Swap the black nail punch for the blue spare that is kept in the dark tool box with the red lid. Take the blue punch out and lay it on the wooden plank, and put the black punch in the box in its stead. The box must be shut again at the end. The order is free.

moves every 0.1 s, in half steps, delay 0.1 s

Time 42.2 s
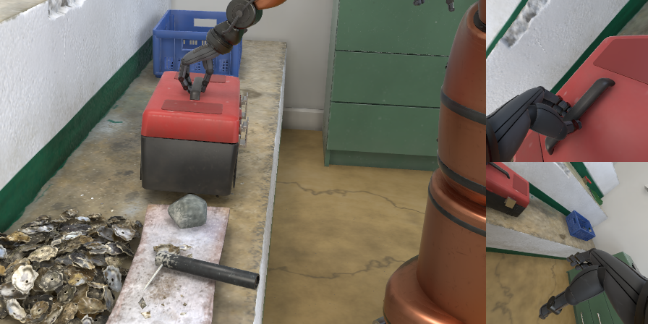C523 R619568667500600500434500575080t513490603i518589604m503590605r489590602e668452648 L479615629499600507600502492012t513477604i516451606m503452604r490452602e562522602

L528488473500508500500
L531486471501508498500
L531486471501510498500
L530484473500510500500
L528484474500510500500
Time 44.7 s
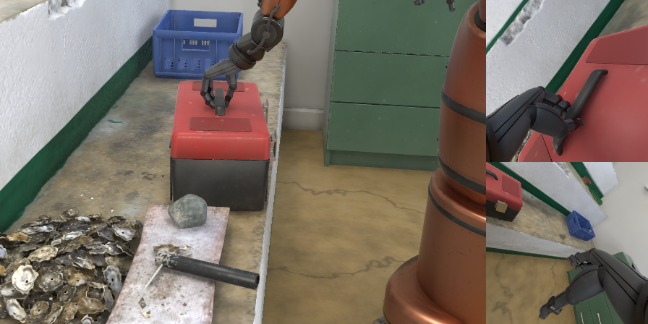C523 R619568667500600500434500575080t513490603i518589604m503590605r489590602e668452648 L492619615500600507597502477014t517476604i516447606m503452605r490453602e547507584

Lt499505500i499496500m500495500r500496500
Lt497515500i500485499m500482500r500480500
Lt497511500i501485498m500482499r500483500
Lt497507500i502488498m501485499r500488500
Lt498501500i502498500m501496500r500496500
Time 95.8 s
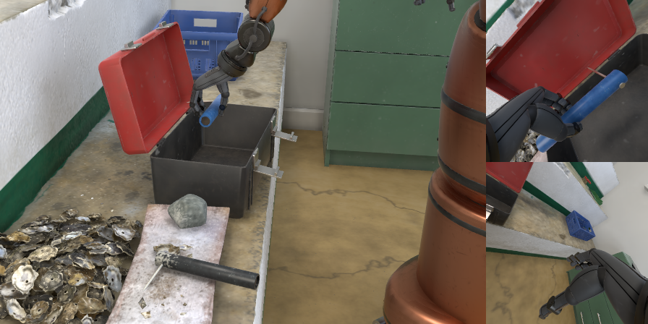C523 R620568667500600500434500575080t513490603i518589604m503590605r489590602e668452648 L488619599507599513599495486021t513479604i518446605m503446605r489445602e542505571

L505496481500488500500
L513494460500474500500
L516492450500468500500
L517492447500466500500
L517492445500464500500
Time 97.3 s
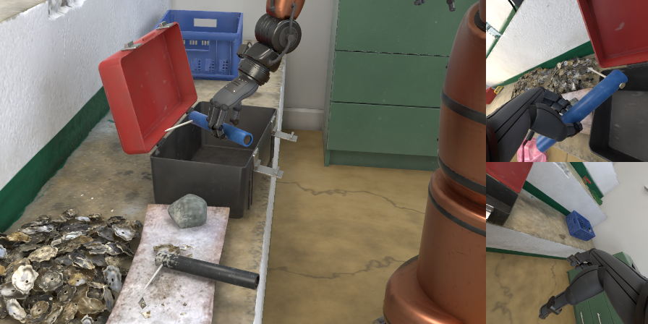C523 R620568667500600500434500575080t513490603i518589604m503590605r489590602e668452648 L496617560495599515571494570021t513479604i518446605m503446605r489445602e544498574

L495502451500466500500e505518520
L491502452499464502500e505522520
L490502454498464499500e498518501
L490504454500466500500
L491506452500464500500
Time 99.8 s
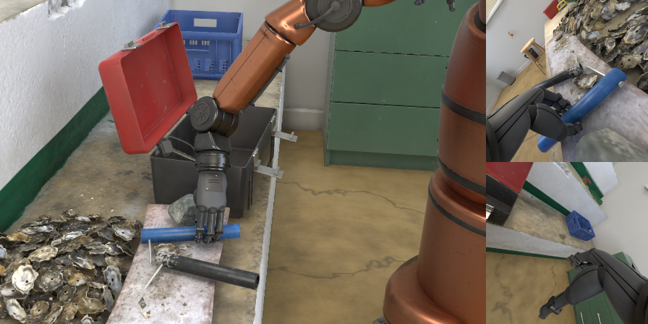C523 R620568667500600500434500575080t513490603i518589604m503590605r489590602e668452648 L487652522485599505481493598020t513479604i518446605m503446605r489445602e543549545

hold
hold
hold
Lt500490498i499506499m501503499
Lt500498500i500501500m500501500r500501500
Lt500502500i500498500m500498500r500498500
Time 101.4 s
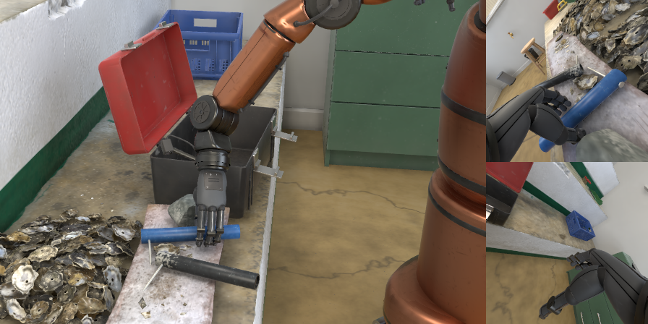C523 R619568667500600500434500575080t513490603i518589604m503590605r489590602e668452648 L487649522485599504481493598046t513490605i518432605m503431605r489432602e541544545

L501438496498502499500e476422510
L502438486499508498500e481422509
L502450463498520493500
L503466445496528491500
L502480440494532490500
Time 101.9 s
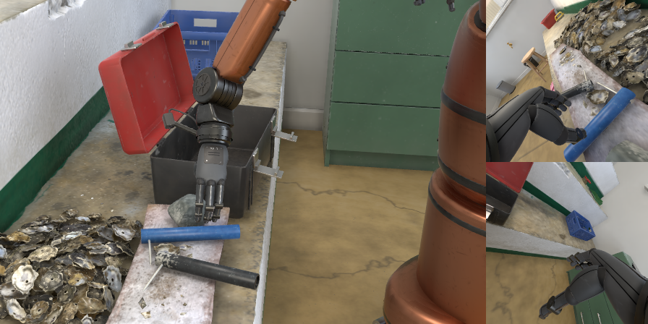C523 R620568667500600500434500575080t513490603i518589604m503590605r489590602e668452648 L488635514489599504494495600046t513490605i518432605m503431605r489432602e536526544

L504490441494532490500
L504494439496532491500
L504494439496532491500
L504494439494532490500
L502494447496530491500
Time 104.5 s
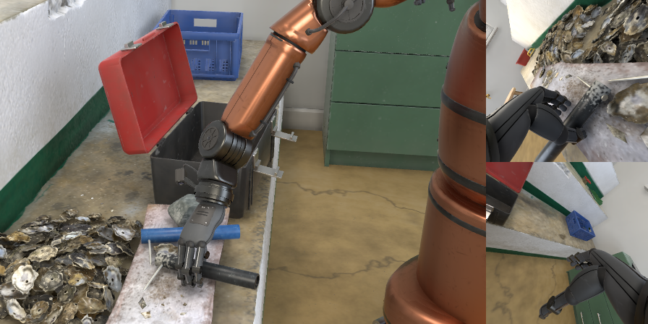C523 R620568667500600500434500575080t513490603i518589604m503590605r489590602e668452648 L487652490503600499537500593043t513489605i518433606m503433605r489433602e544547528

Lt500496500i500505500m500505500r500505500
Lt500496500i500505500r500505500
Lt500496500i500506500m500505500r500505500
Lt499496500i500506500m500505500r500505500
Lt499495500i500506500r500505500
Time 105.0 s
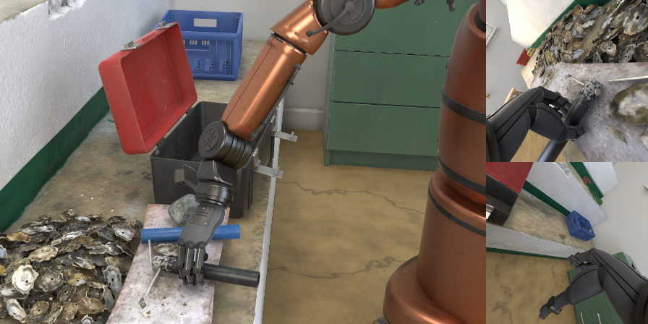C523 R620568667500600500434500575080t513490603i518589604m503590605r489590602e668452648 L487652490503600499537500593031t513484605i518440606m503440605r489440602e544547528

Lt500495500i500506500m500505500r500505500
Lt500495500i500506500m500505501r500505500
Lt500499499m500505500r500505500
Li500502499m500505500r500505500
Lt500497499i500503499m500502499r500506500
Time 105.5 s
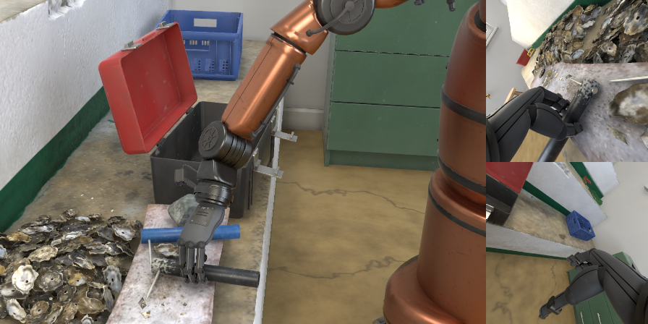C523 R620568667500600500434500575080t513490603i518589604m503590605r489590602e668452648 L487652490503600498537500593023t512481605i518445606m503447606r489447602e544547528

Lt501490498i500506498r500505500
L500496500t501483497i500510498m500502499
L500480500t502479495i499512497m501504499r501503499
L500462500t501480495r501504498
L498444499m501505498r501505498e475434516
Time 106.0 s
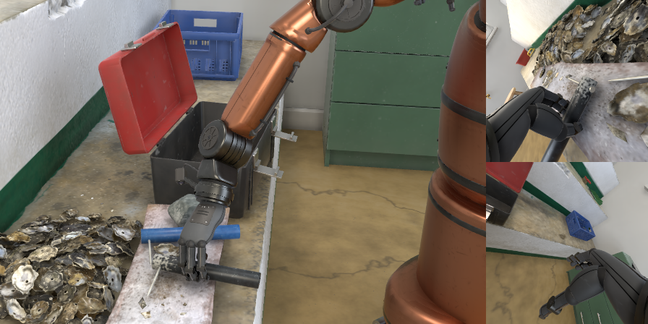C523 R619568667500600500434500575080t513490603i518589604m503590605r489590602e668452648 L487650490503600499537500593019t514479605i518447606m503448605r489450603e541541528

L500434500i500511496m500504498r501504498
L500428500
L501432498
L501448498
L500466500
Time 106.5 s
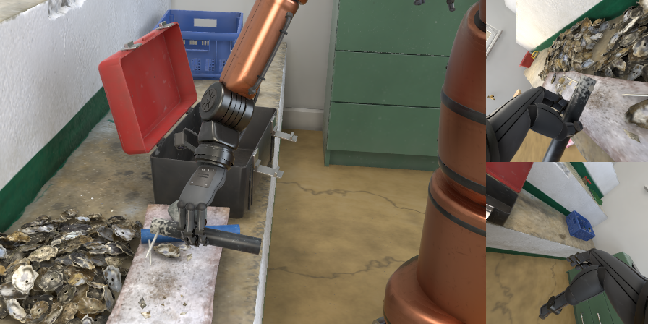C523 R620568667500600500434500575080t513490603i518589604m503590605r489590602e668452648 L487632490503600499537500593019t514479605i518447605m503448605r490451602e537522532

L500482500
hold
hold
L502492521500508500500
L506484545501518498500t499481495
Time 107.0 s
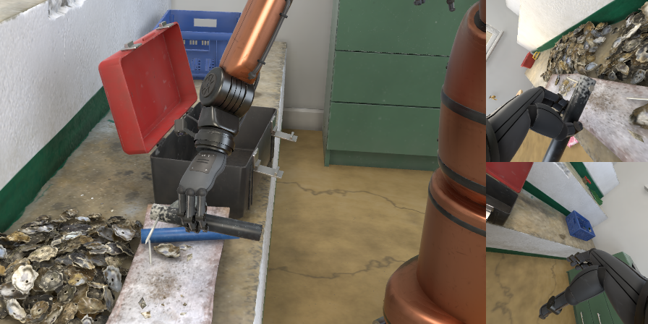C523 R619568667500600500434500575080t513490603i518589604m503590605r489590602e668452648 L488629490503600499538500593019t514479605i518447605m503448605r490451602e536519534

L510476569501526498500e494468583
L513472582501530498500e503472611
L512474578501528498500e509480608
L512478561501522496500e509478565
L510480555501520496500e506458516
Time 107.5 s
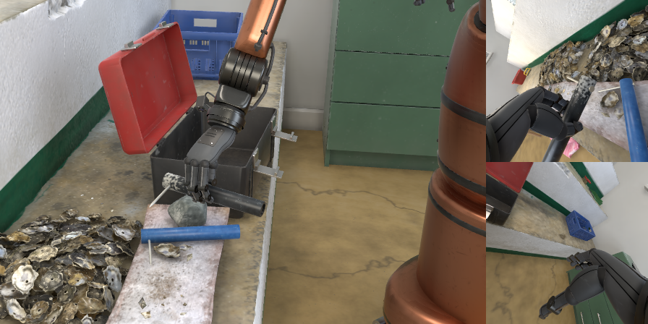C523 R620568667500600500434500575080t513490603i518589604m503590605r489590602e668452648 L490623510505600498560498580019t513479605i518447605m503448605r490450602e537512557

L510478567502524499500e504448495
L513474587502532499500e509444507
L512470599503536497500
L512474601501536496500
L510478600501534496500
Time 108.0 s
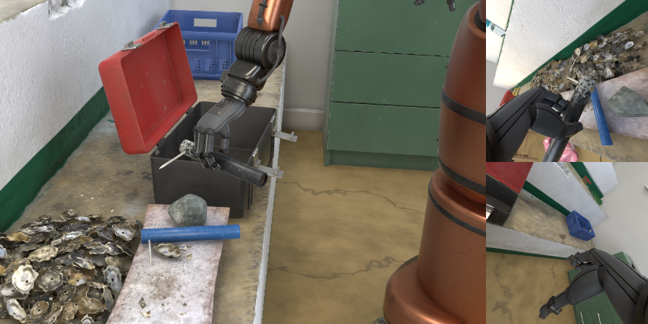C523 R620568667500600500434500575080t513490603i518589604m503590605r489590602e668452648 L494616532507600498579496561019t513479605i518447605m503448605r490450602e540498560

L507482602501532496500
L505488603503532497500
L503492602502532499500
L499496601501530498500
L496502603501528496500t499481494i500509497m500503499
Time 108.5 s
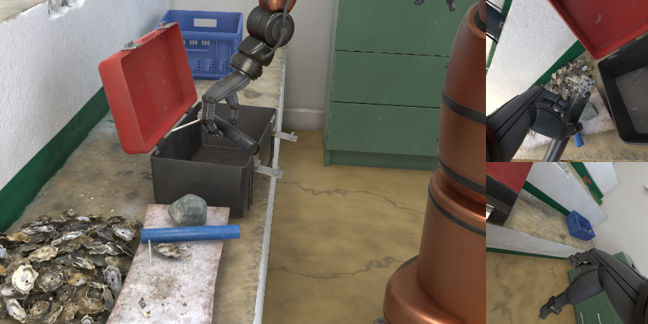C523 R620568667500600500434500575080t513490603i518589604m503590605r489590602e668452648 L495613561509600497594493533019t513479605i518447605m503448605r490450602e544494573

L495506602501526496500
L493508602501524498500
L493512602502524499500
L493516602502524499500
L493532592501522498500
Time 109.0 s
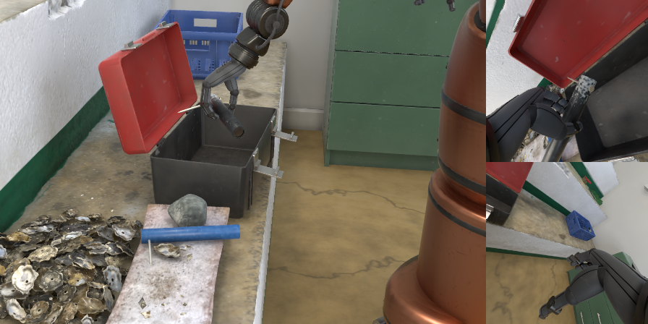C523 R620568667500600500434500575080t513490603i518589604m503590605r489590602e668452648 L494616589510599496599490509019t513479605i518447605m503448605r490450602e553502590

L493554577500520500500
L496576551500512500500
L498592522500506500500
L498600506
L496602499501498502500
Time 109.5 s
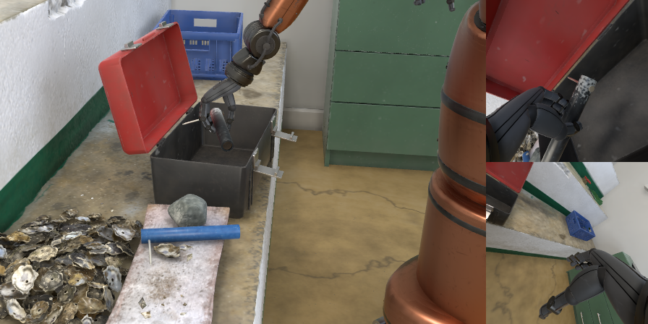C523 R620568667500600500434500575080t513490603i518589604m503590605r489590602e668452648 L493635604511599494599489496019t513479605i518447605m503448605r490450602e559529598

L496592499
L498578499
L500560500
L500544500
L500532500
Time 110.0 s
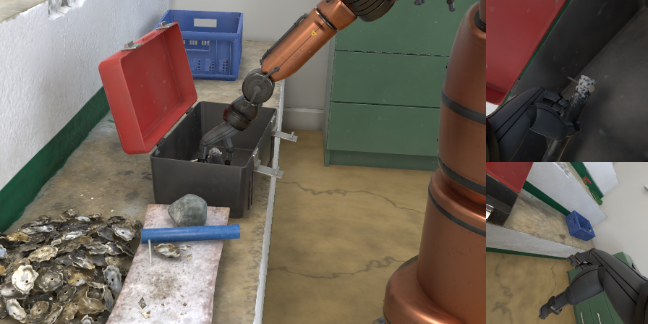C523 R620568667500600500434500575080t513490603i518589604m503590605r489590602e668452648 L493657604511599494599489497019t513479605i518447605m503448605r490450602e567556592

L500526500
L500518500502502501500
hold
hold
hold
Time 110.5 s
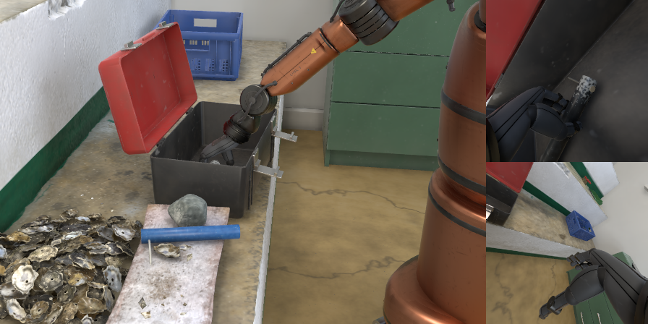C523 R620568667500600500434500575080t513490603i518589604m503590605r489590602e668452648 L493662604510599495599489496019t513479605i518447606m503448605r490450602e567562587

hold
Lt498483495m500503499r500505498
Lt499492498i499505499m500501500r500502499
Lt500501500i500499500m500499500r500499500
Lt500502500i500497500m500498500r500497500
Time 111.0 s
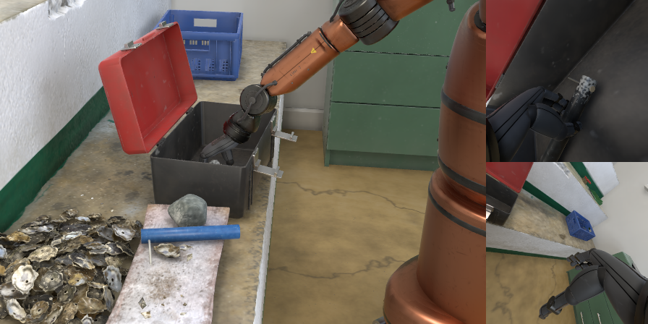C523 R620568667500600500434500575080t513490603i518589604m503590605r489590602e668452648 L493662604510599495599489496020t513479605i518446606m503448605r489450602e567561587

Lt500504500i501496500m500496500r500496500
Lt500510500i500488500m500487500r500487500
Lt500522499i500476499m500480500r500476500
Lt500528498i499471499m500468500r501470501
L500500500t500521499
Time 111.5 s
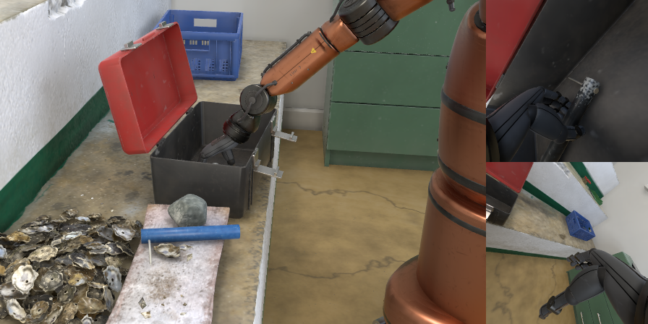C523 R620568667500600500434500575080t513490603i518589604m503590605r489590602e668452648 L493662604510599495599490496052t513495605i518428606m503432606r489432603e567561587

Lr500487499
L501502498498500499500i500496499m500491499r500492498
Lm500494499
Li500499500m500495499
L502500501r500499500
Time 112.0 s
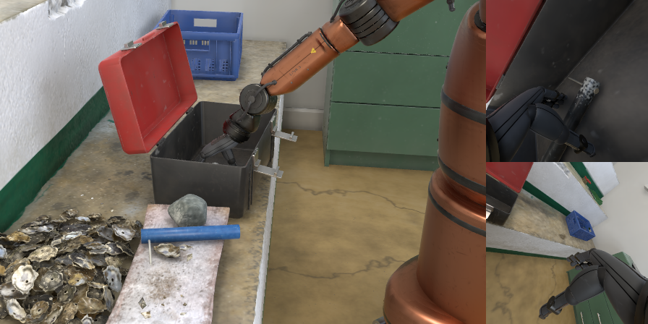C523 R620568667500600500434500575080t513490603i518589604m503590605r489590602e668452648 L492662604510599494599490496081t513511603i518411604m503409605r490411602e567562587

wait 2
Lm501500500
Lm501501500
L500500500m501502500
hold
Lm500502501
hold
Lm499502501
hold
Lm499503500
hold
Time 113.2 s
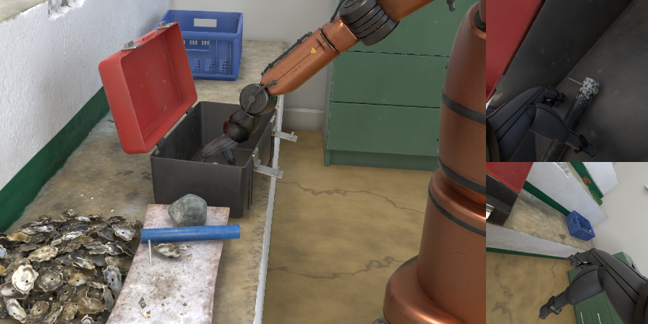C523 R620568667500600500434500575080t513490603i518589604m503590605r489590602e668452648 L493662604510599494599490496081t513511603i518411604m503411605r490410602e567562587

hold
Lm500502501
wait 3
L499488498m501501500
L499470498e489450532
L498444499m500499500
L502426501
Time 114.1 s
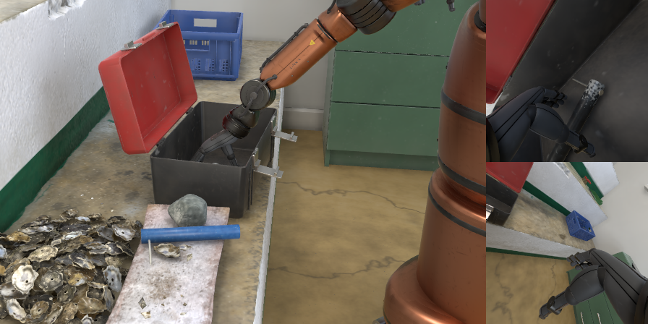C523 R620568667500600500434500575080t513490603i518589604m503590605r489590602e668452648 L492655604510599495599490496081t513511603i518411604m504412606r490410602e564551593

L503414503
L503410505500500500500
L502408507499500504500
L500406508496500505500
L497408512496502505500
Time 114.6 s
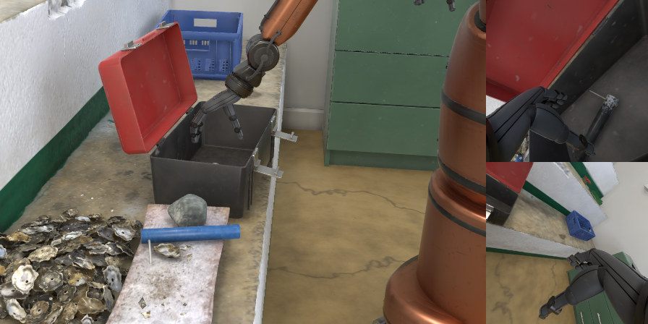C523 R620568667500600500434500575080t513490603i518589604m503590605r489590602e668452648 L492630606507600494600493496081t513511603i518411604m503411606r490410602e559521599

L494408513498502506500
L495412511498500508500
L495420511498500508500
L497438510496500505500
L497458503
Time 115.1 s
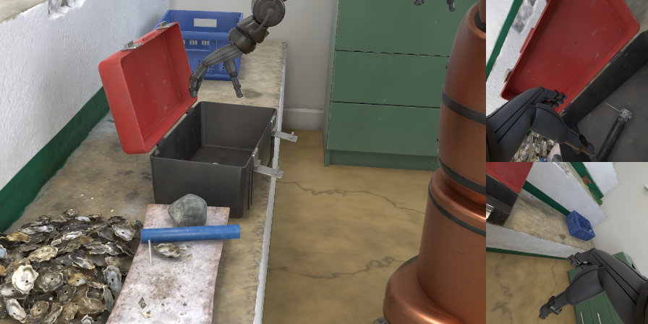C523 R620568667500600500434500575080t513490603i518589604m503590605r489590602e668452648 L491608609500600492600499495081t513511603i518411604m503411606r490410602e565504604

L499478502499500502500
hold
L500498500
hold
hold
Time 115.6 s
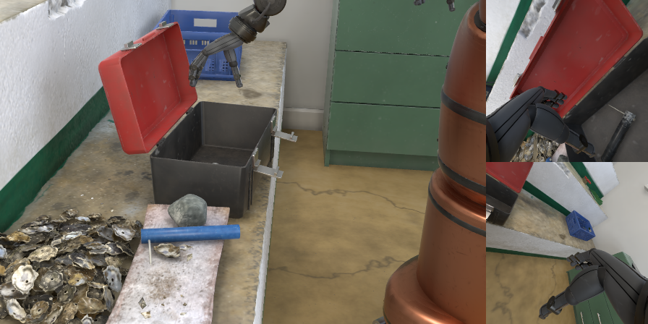C523 R620568667500600500434500575080t513490603i518589604m503590605r489590602e668452648 L491605609500600491600500495081t513511603i518411604m503411606r490410602e566502605

hold
hold
hold
hold
hold
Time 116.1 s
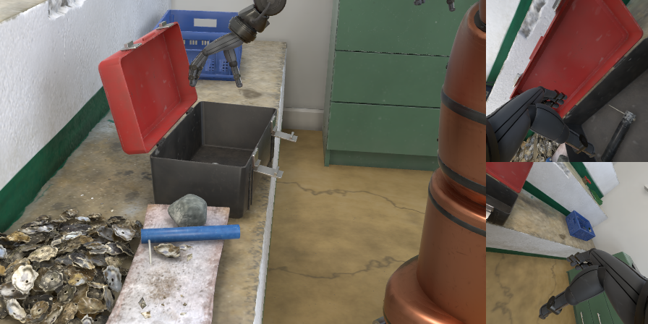C523 R620568667500600500434500575080t513490603i518589604m503590605r489590602e668452648 L491605609500600491600500495081t513511603i518411604m503411606r490410602e566502605

hold
hold
hold
hold
hold
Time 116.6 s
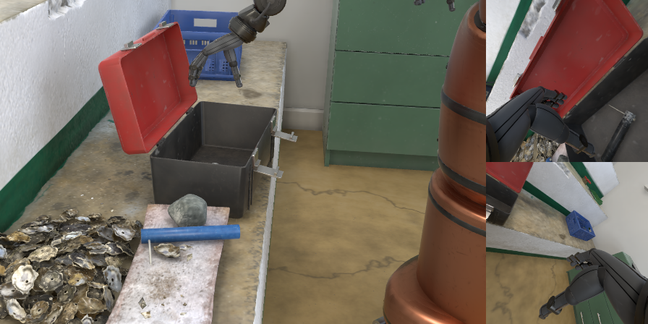C523 R620568667500600500434500575080t513490603i518589604m503590605r489590602e668452648 L491605609500600491600500495081t513511603i518411604m503411606r490410602e566502605

hold
hold
hold
hold
hold
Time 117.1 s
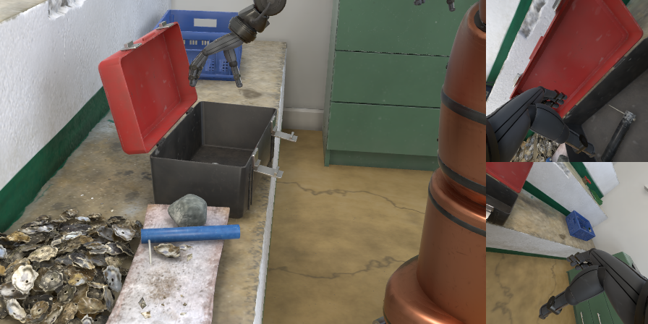C523 R620568667500600500434500575080t513490603i518589604m503590605r489590602e668452648 L491605609500600491600500495081t513511603i518411604m503411606r490410602e566502605

hold
hold
hold
hold
hold
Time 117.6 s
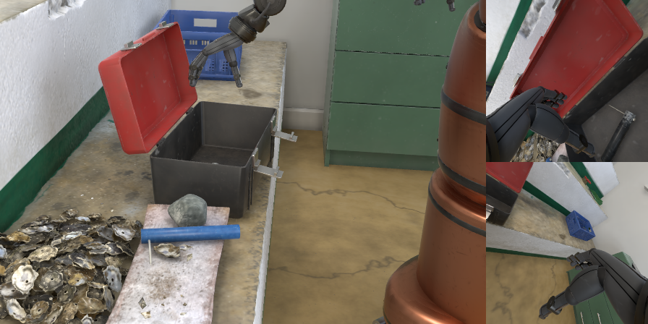C523 R620568667500600500434500575080t513490603i518589604m503590605r489590602e668452648 L490605609500600491600500495081t513511603i518411604m503411606r490410602e566502605

hold
hold
hold
hold
hold
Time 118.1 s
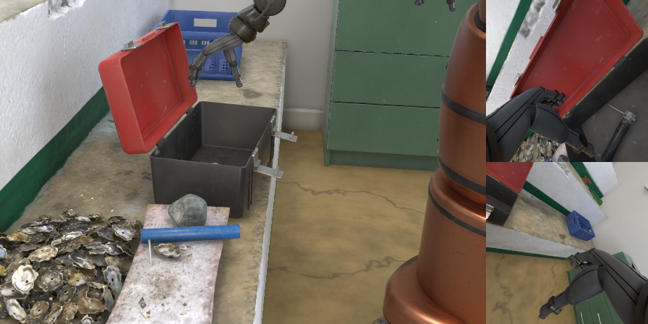C523 R620568667500600500434500575080t513490603i518589604m503590605r489590602e668452648 L491605609500600491600500495081t513511603i518411604m503411606r490410602e566502605

hold
hold
hold
hold
hold
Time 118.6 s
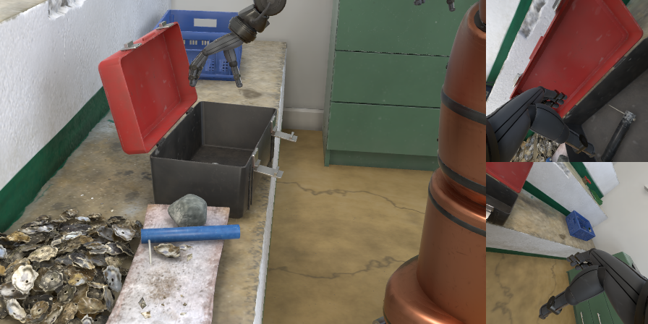C523 R620568667500600500434500575080t513490603i518589604m503590605r489590602e668452648 L491605609500600491600500495081t513511603i518411604m503411606r490410602e566502605

hold
hold
hold
hold
hold
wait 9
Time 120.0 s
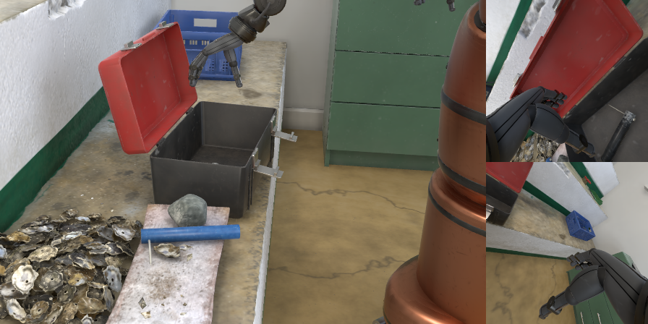C523 R620568667500600500434500575080t513490603i518589604m503590605r489590602e668452648 L491605609500600491600500495081t513511603i518411604m503411606r490410602e566502605

hold
hold
hold
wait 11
L487484509505506504500
L474468520510510509500
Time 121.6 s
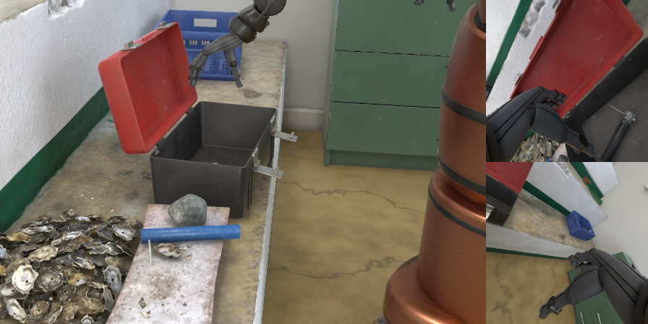C523 R620568667500600500434500575080t513490603i518589604m503590605r489590602e668452648 L490605609499600492600500494081t513511603i518411604m503411606r490410602e564500603

L459452528515514514500
L451440536518520517500
L444432538522520518500
L441432540524520519500
L431442539520518518500
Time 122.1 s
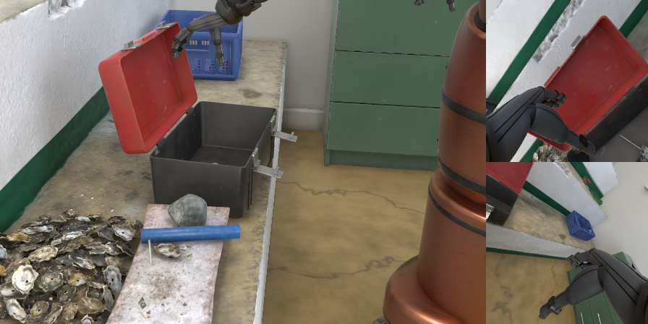C523 R620568667500600500434500575080t513490603i518589604m503590605r489590602e668452648 L477590619484598509597517480081t513511603i518411604m503411606r490410602e552491584

L421458536517516515500
L415488528510510509500
L410512519505504504500
L425534515
L447548510
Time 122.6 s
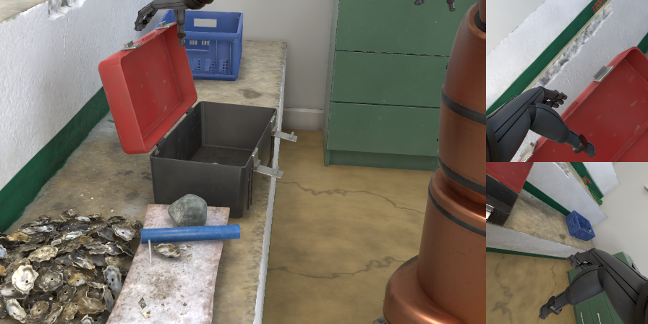C523 R620568667500600500434500575080t513490603i518589604m503590605r489590602e668452648 L454584627476595521592529473081t513511603i518411604m503411606r490410602e545511580

L483550508501500502500
L514546502501500504500
L537524494500498506500
L555500490501498511500
L569492492501500511500e490422475
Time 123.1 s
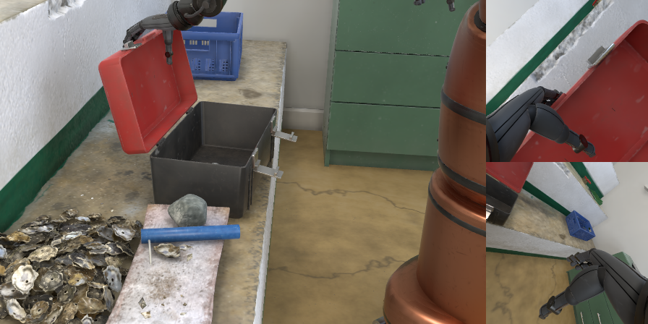C523 R619568667500600500434500575080t513490603i518589604m503590605r489590602e668452648 L454593627472594521591533475081t513511603i518406602m503411606r490410602e544513579

L580496489498500514500i499507503e498434483
L589500487497500518500i500509504e509446505
L584502488500498523500i500511504e511466511
L574504487503496528500i500512505
L568504486504496532500i501511504
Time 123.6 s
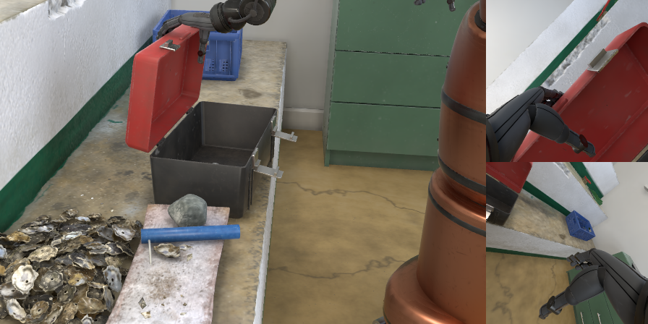C523 R620568667500600500434500575080t513490603i518589604m503590605r489590602e668452648 L474590623453585521583551477081t513511603i517408603m503411606r490410602e545500578

L568502486503494534500i501509503
L575508485502490532500
L580516483502488532500i500498500
L580530481504488532500i500494498
L576542481505488528500
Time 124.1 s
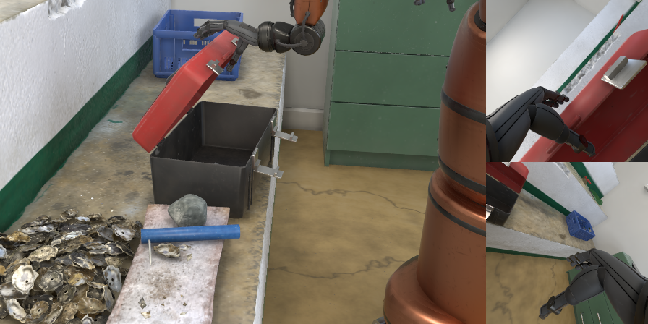C523 R620568667500600500434500575080t513490603i518589604m503590605r489590602e668452648 L493592619427566518564575485081t513511603i518416606m503411606r490410602e549511587

L569554484504490524500t499499500
L560560487503490519500i500496499
L549568489503490513500
L540572490502490509500
L527566493t500497501
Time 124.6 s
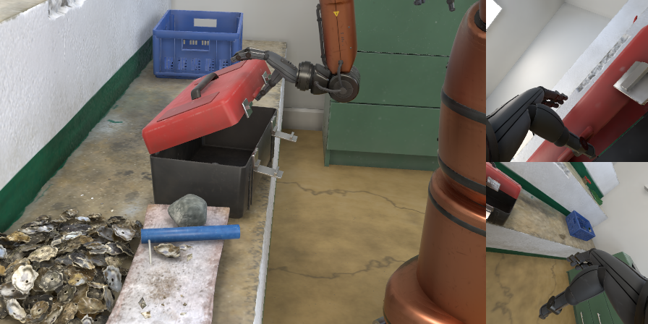C523 R620568667500600500434500575080t513490603i518589604m503590605r489590602e668452648 L509608615415551512551586493081t513512602i518412604m503411606r490410602e556536592

L516558496500496500500
L509550498499496496500t500496502
L506540500t500495502
L502532501
L500526500501500498500t500494502
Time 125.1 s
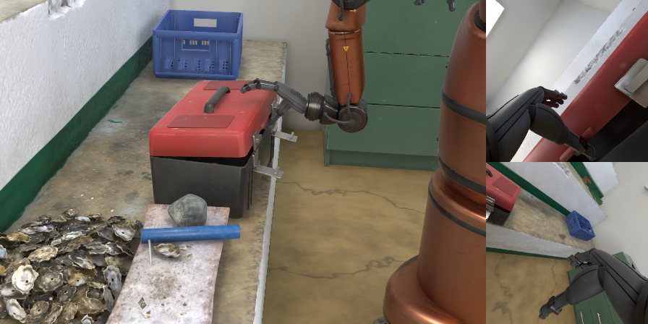C523 R620568667500600500434500575080t513490603i518589604m503590605r489590602e668452648 L513623614415552509552586494081t512513602i518411604m503411606r490410602e561549591

L507522498t501494502
L512520495499500498500
L532508488t501494502
L548498482500500500500t501499500
L544492483t500502499
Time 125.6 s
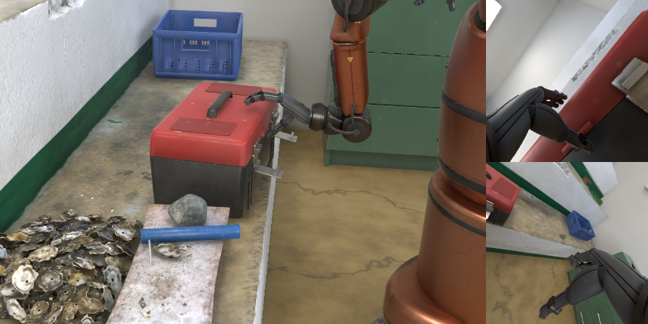C523 R620568667500600500434500575080t513490603i518589604m503590605r489590602e668452648 L518627612416553509553585494081t513507604i518411604m503411606r490410602e563552591

L533492486t500504499
L517494492
L505498497
hold
hold
L510504509500514500500
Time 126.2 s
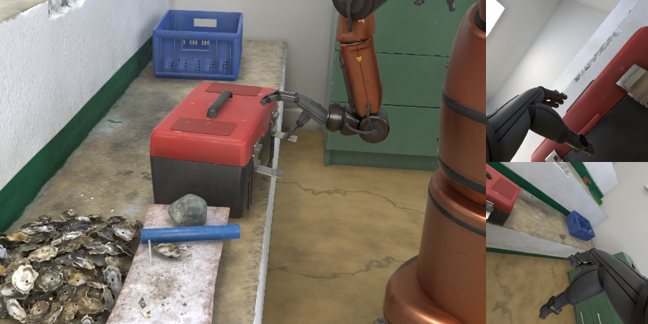C523 R620568667500600500434500575080t513490603i518589604m503590605r489590602e668452648 L524626610416553509553585494081t513511603i518411604m503411606r490410602e563551591

L519506520502528501500
L522508527501534502500
L522508527501536502500
L522508527501536502500
L522508527501536502500
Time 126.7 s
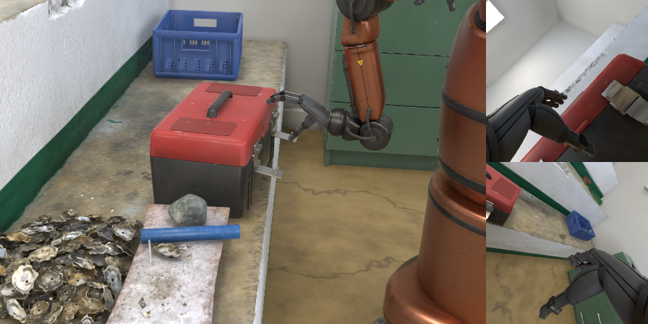C523 R620568667500600500434500575080t513490603i518589604m503590605r489590602e668452648 L529628617421551532548586481081t513510603i518411604m503411606r490410602e566553594

L520510526501536502500
L520510526504536501500
L521508529504536501500
L521508529501536502500
L519508528501536502500
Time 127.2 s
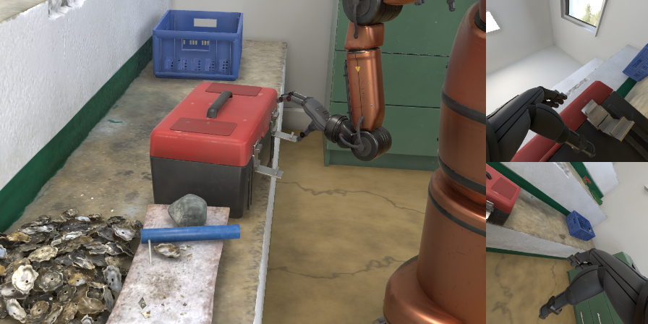C523 R620568667500600500434500575080t513490603i518589604m503590605r489590602e668452648 L536631626435549559537587468081t513510603i518411604m503411606r490410602e571557595

L519512528501536502500
L514522531501532502500e503526482
L507534535502524501500e497536466
L488536534500514500500e490538454
L477528531e475530439
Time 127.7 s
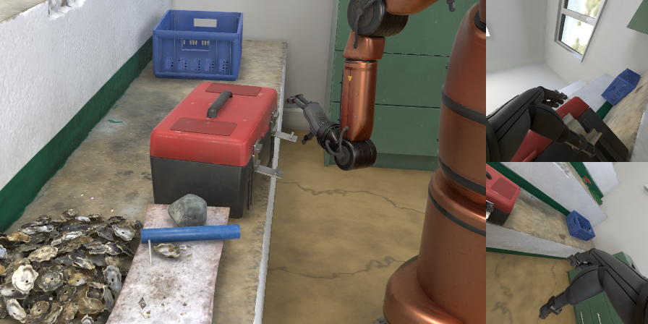C523 R620568667500600500434500575080t513490603i518589604m503590605r489590602e668452648 L539637635454547575525588460081t513510603i518411604m503411606r490410602e571565588

L476498518500500500500e464500459
L483466508e462466496
L490448506
L486442505
L480446505t497497501
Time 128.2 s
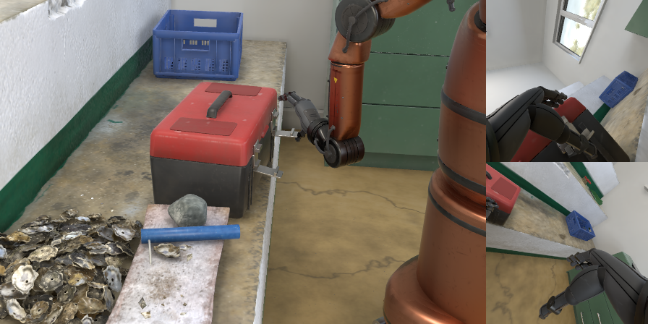C523 R620568667500600500434500575080t513490603i518589604m503590605r489590602e668452648 L535632639454547575525588460081t515512603i518411604m503411606r490410602e562557586

L474452503
L472460505
L471470507
L474480505
L479484502
